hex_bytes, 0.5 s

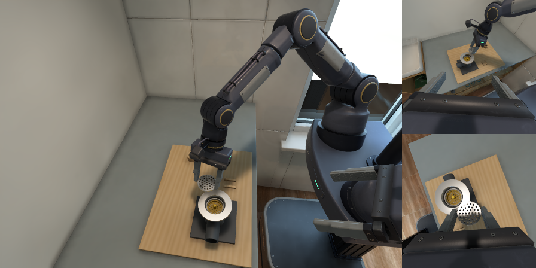R -4 583 372, -14 94 -32, -91 0 42, 57. L 223 379 198, -62 68 39, 58 6 82, 110. Camera 735, -3 71 70, 100 4 0

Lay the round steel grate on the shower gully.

9BC60690582E7E67888897FC7FB7FD800800800000
